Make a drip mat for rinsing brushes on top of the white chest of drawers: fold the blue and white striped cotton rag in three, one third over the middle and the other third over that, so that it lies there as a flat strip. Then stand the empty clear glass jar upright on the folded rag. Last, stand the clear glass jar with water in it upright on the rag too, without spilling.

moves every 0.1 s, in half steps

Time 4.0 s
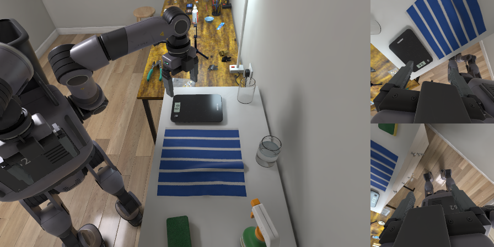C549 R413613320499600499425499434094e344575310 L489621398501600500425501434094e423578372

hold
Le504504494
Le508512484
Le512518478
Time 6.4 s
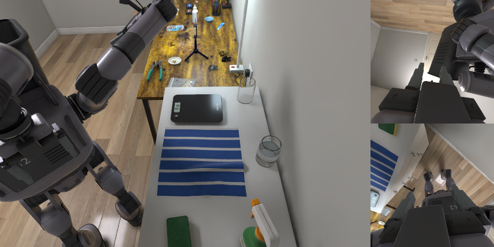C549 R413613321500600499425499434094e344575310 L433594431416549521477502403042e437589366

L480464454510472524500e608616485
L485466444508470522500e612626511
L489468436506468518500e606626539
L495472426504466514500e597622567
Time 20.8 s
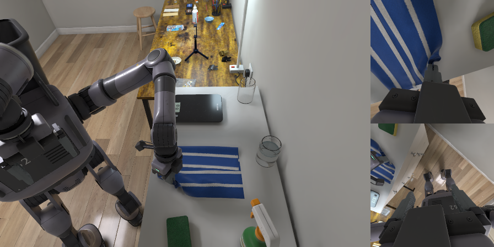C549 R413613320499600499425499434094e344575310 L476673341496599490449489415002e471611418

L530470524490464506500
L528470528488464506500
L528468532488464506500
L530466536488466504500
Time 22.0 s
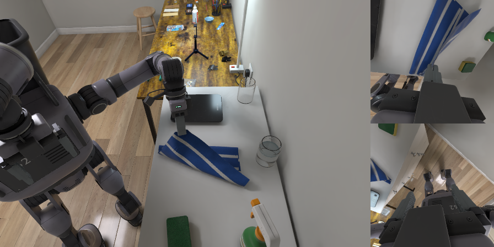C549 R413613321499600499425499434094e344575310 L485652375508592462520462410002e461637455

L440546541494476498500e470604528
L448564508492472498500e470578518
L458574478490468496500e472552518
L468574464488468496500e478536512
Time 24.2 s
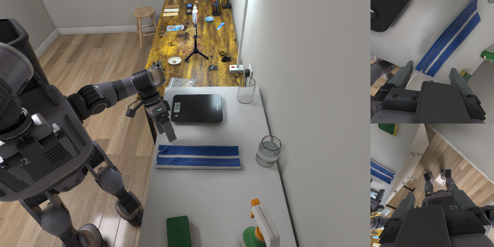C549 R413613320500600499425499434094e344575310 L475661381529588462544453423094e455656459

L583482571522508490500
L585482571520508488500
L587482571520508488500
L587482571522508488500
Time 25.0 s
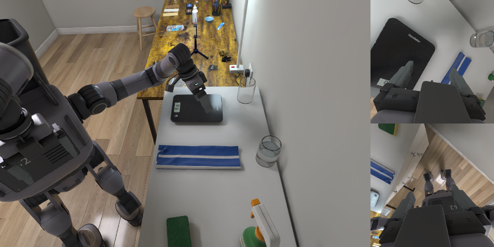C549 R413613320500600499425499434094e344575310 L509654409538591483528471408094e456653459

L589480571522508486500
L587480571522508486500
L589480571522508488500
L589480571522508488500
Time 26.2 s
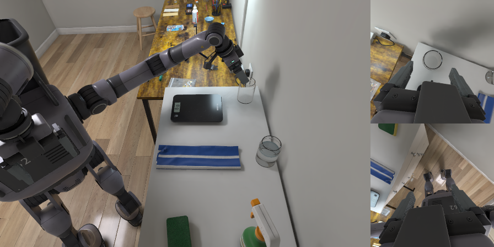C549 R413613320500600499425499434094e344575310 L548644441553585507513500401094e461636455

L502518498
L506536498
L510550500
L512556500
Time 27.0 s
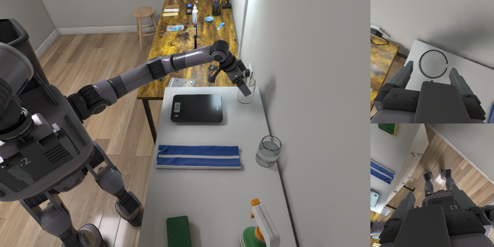C549 R413614321499600499425499434094e344575310 L553661441553585507513500401094e460641456

L522534502
L518528502500500500460
L512518502500500500460
L506508500500502500460
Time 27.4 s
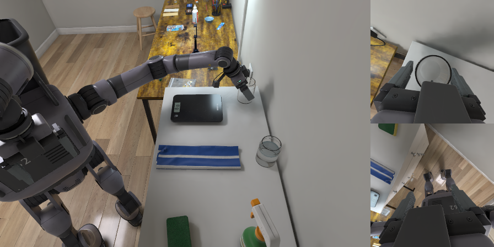C549 R413614320499600499425499434094e344575310 L557667442553585507513500401094e461640455

hold
L500500500
L500500500500500500460
L500500500500498500490
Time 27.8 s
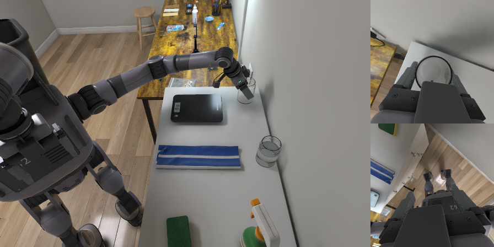C549 R413613320499600499425499434094e344575310 L557668442553585507512500401073e461640455

L500500500500498500490
L500498500500500500490
L500486500
L500472500
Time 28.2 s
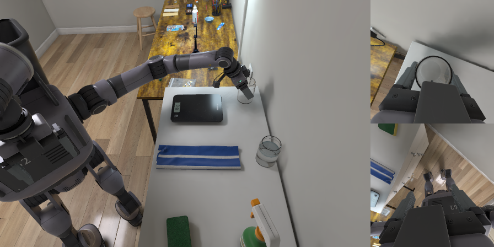C549 R413614320499600499425499434094e344575310 L557668442552585507513500401073e461639455

L498458500
L498454500
L500460500
L500470498
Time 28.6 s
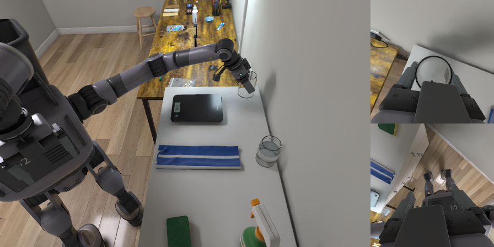C549 R413613321499600499425499434094e344575310 L557659442553585507513500401073e462635453

L500484498
L500494500
hold
hold
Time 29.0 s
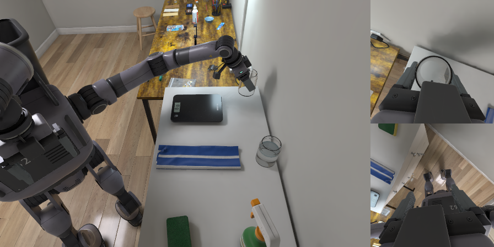C549 R413614321499600499425499434094e344575310 L557657442553585507513500401073e462634453

L484500486
L466500468
L448500448
L437500435
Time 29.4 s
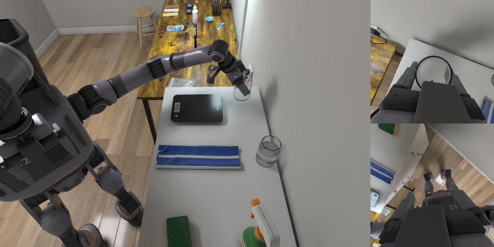C549 R413613321499600499425499434094e344575310 L549657434553585507513500401073e461640455

L429502427
L425502423
L425502423
L425502423
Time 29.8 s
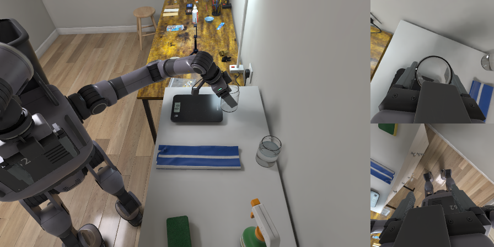C549 R413613321499600499425499434094e344575310 L534657418553584507513500401073e459646457

L425504423
L425504423
L425502421
L425502421
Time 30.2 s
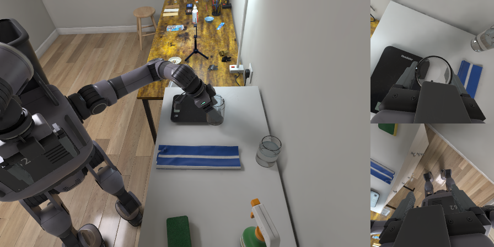C549 R413614321499600499425499434094e344575310 L518658401553584507513500401073e460643456

L425504421
L425504423
L423504423
L423504421e518428460
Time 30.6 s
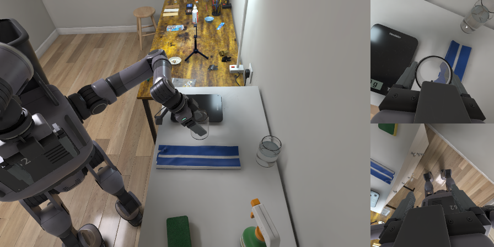C549 R413613321499600499425499434094e344575310 L502658385553584507513500401073e463631452

L425504421
L425504421
L431508427
L441516439
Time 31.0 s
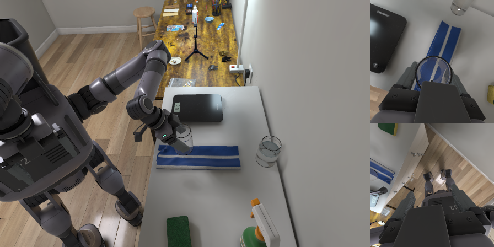C549 R413613320499600499425499434094e344575310 L487660370553584508513501401073e466615439

L462532462
L484540484e510504480
L498536496e508514496
L500524500
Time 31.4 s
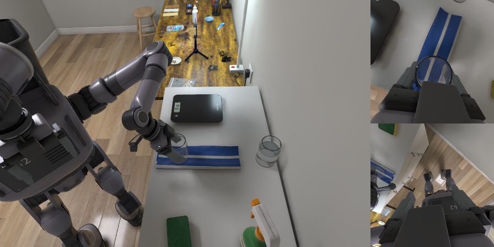C549 R413614320499600499425499434094e344575310 L484666367553585507513500401073e467612433

L498512500
hold
hold
L500506500500500502520
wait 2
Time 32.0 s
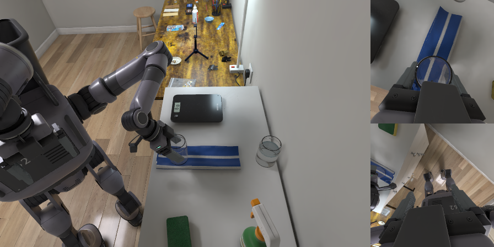C549 R413613321500600499425499434094e344575310 L484667366553584507513500401073e468612433

hold
hold
hold
L500496500
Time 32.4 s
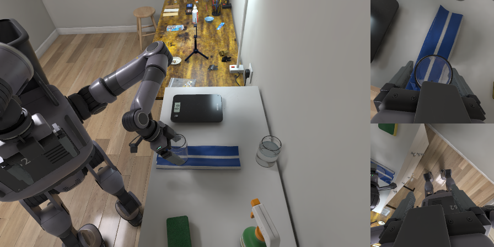C549 R413613320499600499425499434094e344575310 L484668366553585507513500401093e468613433

L498480500
L494458498
L490436498
L488422498
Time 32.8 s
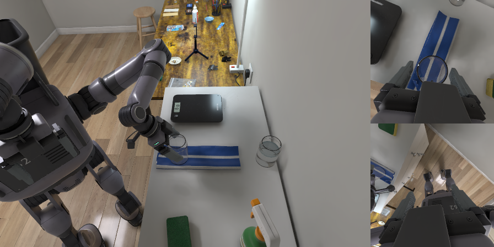C549 R413613320499600499425499434094e344575310 L483660366553585507513500401093e466610433

L496418498500502500500e488476500
L512424498e490482500
L546450496500506498500e498498504
L580476495500510498500
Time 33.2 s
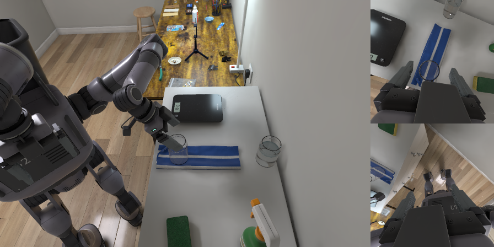C549 R413613321499600499425499434094e344575310 L486645366553584505511500401093e464606434

L600496495500510498500
L606500495500510496500
L606502495500510496500
L606502495500512496500
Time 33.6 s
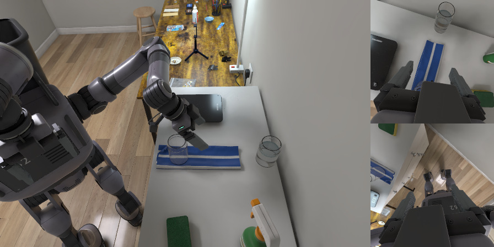C549 R413614320500600499425499434094e344575310 L505644365554584502504500400093e466609434

L608504495500512496500
L606502493500512494500e512510476
L606502493500510494500
L604502493500510496500
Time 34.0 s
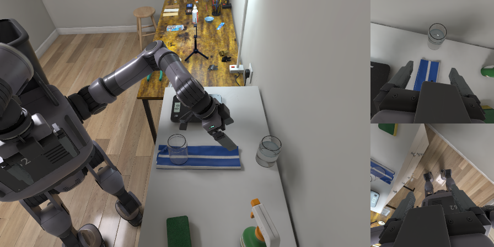C549 R413614320500600499425499434094e344575310 L530644363557582497495500400093e468610429

L602502495500512496500
L594502495500510496500
L574502495500508496500
L550502494
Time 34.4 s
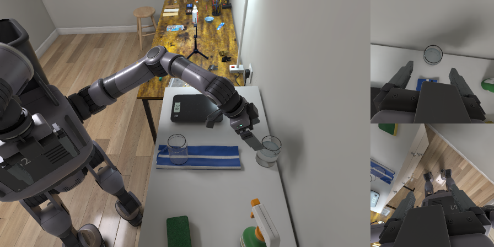C549 R413614320500600499425499434094e344575310 L549645363558581494488501401093e470610420

L526502496498504498500
hold
hold
hold
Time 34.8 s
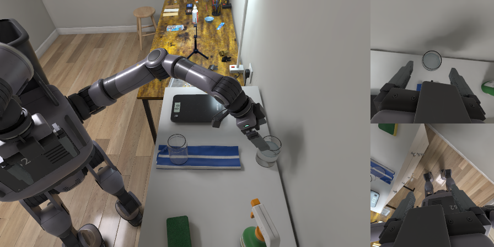C549 R413613321499600499425499434094e344575310 L553645362558581492486500401093e471611418

L504516500
L508534500
L512552498
L516558498
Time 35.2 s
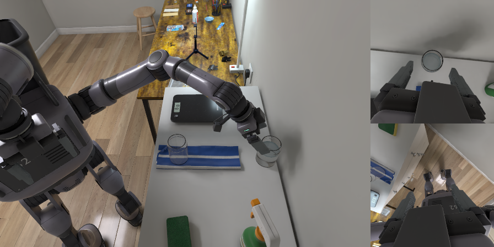C549 R413613321499600499425499434094e344575310 L554651362558581492486500401093e472613418

L520554498
L522546496
L524542496e506508476
L526540496e506506470
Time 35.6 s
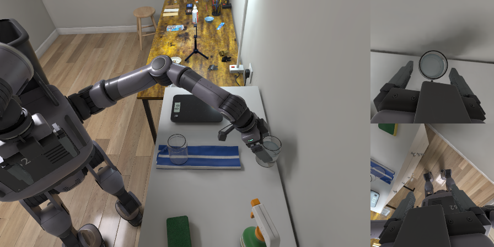C549 R413613321499600499425499434094e344575310 L558660362558581492486500401093e473616414

L526534496e506510470
L520528496500500500460
L512516498500500500460
L506506498500500500460
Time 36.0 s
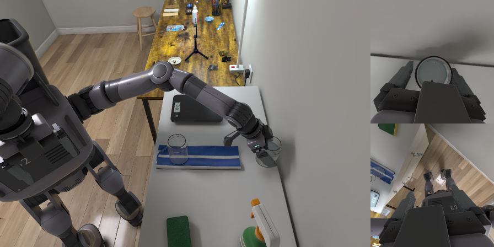C549 R413614320499600499425499434094e344575310 L563668361558581492487500401093e474618409

hold
L500502500500500500460
L500502500500500500490
L500502500500500500490
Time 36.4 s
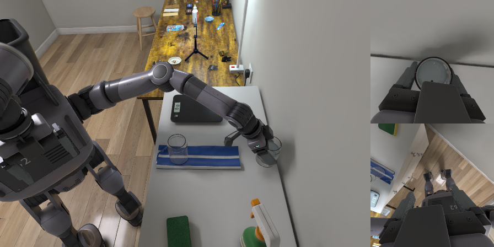C549 R413613320500600499425499434094e344575310 L563668361558581492487500401074e474619409

L500502500500500500490
L500498500
L500488500
L500474500
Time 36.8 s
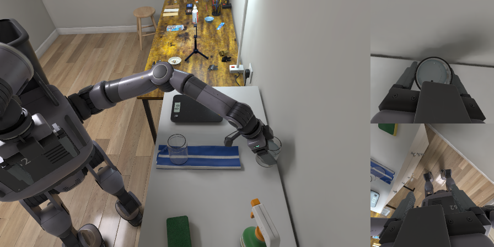C549 R413614320499600499425499434094e344575310 L563667361558581492486500401074e474618409

L500456500
L500448500
L498456500
L498466498
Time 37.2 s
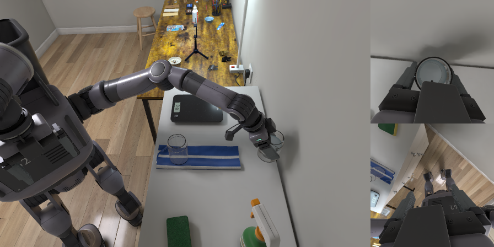C549 R413614320499600499425499434094e344575310 L563659361558581492487500401074e473615408

L498482500
L500492500
hold
hold
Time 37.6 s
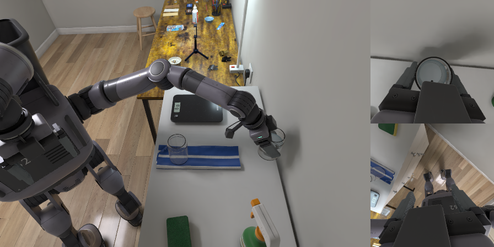C549 R413614320499600499425499434094e344575310 L563656361558581492487500401074e473615408

L476498500500510500500
L452500502500522500500
L436500503500532500500
L426500501500536500500
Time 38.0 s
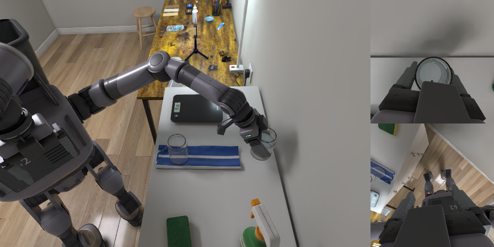C549 R413613321499600499425499434094e344575310 L555657361557581484473500404074e472613419

L422502501500538500500e487522588
L420502501500538500500
L422502503500538500500
L422502501500538500500
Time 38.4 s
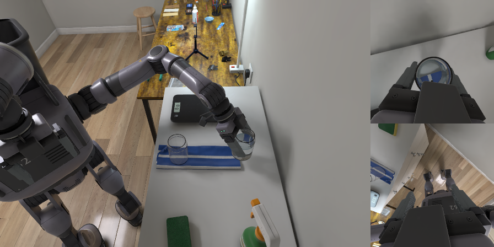C549 R413614321499600499425499434094e344575310 L539658361550581469448500415074e468618437

L424506501500538500500
L430512503500534500500
L452528504500522500500
L478540502500510502500
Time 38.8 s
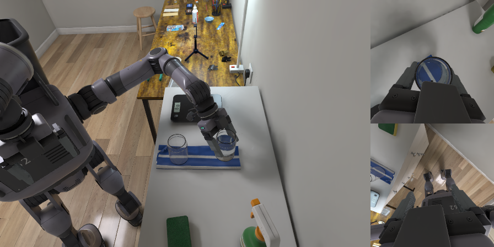C549 R413613321499600499425499434094e344575310 L525661362542581458430500429074e465627447

L494538500
L500524500
L500510500
L500502500
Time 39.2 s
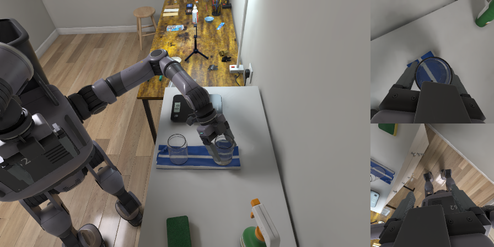C549 R413613321499600499425499434094e344575310 L524667362541581458429500430074e465628447

hold
hold
L500502500500500500520
hold
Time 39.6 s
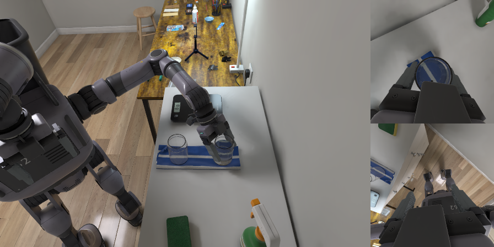C549 R413614321499600499425499434094e344575310 L524667362541581458429500430074e465628447

hold
hold
hold
hold
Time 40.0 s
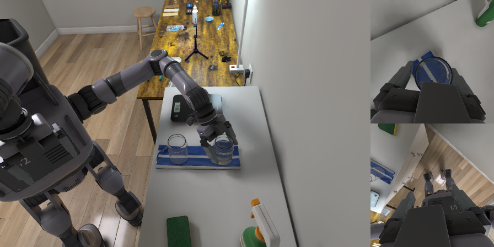C549 R413614320499600499425499434094e344575310 L524668362541581458429500430094e465628447

L498490502
L496474504
L494454506
L492436510
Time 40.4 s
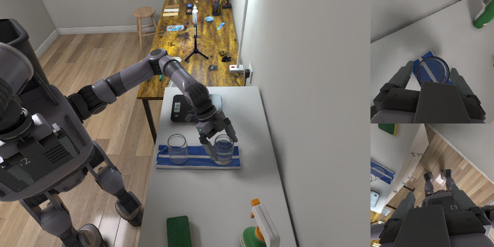C549 R413614320499600499425499434094e344575310 L523662363541581458429500430094e465628448

L490426512
L488424512
L484422516
L478422522
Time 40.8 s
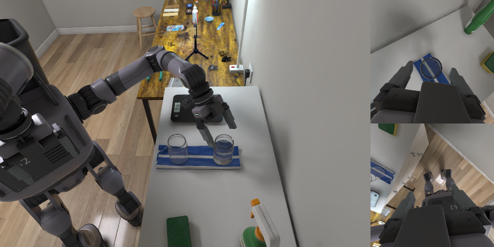C549 R413614320499600499425499434094e344575310 L521646365541581458429500430094e464625448

L474422528
L472428530e496494504
L476440526
L482458518
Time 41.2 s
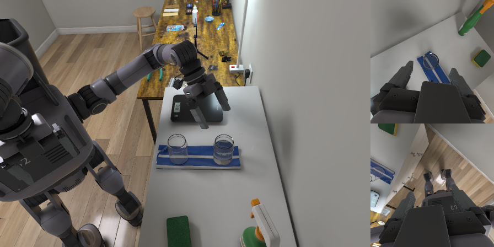C549 R413613321499600499425499434094e344575310 L515631371541581458428500430094e463623449

L490474510
L496488504
hold
L500500500
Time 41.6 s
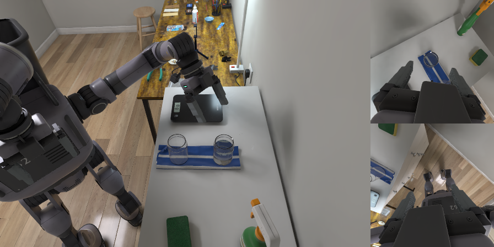C549 R413614321499600499425499434094e344575310 L514627373541581458429500430094e462622449

hold
hold
hold
hold
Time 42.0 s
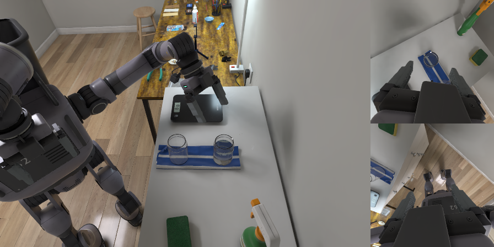C549 R413614320499600499425499434094e344575310 L514627373541581458429500430094e462622449

hold
hold
hold
hold
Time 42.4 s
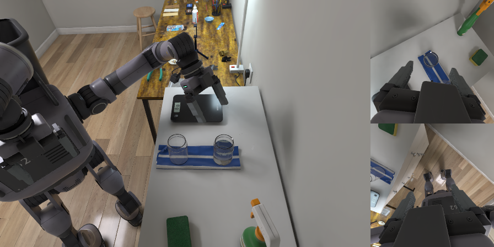C549 R413613320499600499425499434094e344575310 L514628373541581458429500430094e462622449

hold
hold
hold
hold
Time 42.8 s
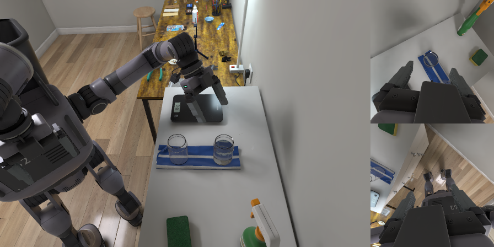C549 R413613320499600499425499434094e344575310 L514628373541581458429500430094e462622449

done
